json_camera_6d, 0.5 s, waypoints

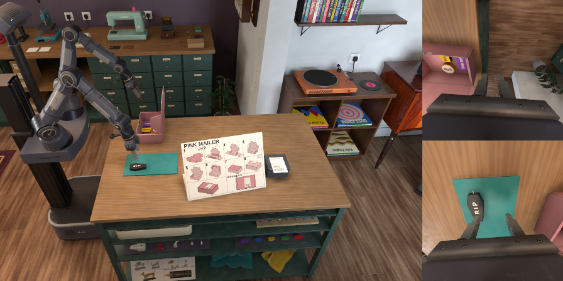R -415 70 1688, 17 73 66, -11 -66 75, 58. L -478 -304 1998, 37 69 62, -5 -66 75, 24. Base. Camera 1249, 1 -75 -66
{"right": {"position": [-0.415, 0.070, 1.688], "rotation": [-0.980, 0.196, 0.031, -0.108, -0.655, 0.748], "gripper": 0.058}, "left": {"position": [-0.478, -0.304, 1.998], "rotation": [-0.929, 0.309, 0.205, -0.051, -0.655, 0.754], "gripper": 0.024}, "base": [0.000, 0.000, 0.000]}

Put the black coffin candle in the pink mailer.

{"right": {"position": [-0.413, 0.110, 1.657], "rotation": [-0.979, 0.202, 0.024, -0.117, -0.654, 0.747], "gripper": 0.058}, "left": {"position": [-0.478, -0.304, 1.998], "rotation": [-0.929, 0.308, 0.205, -0.051, -0.656, 0.753], "gripper": 0.024}, "base": [0.000, 0.000, 0.000]}
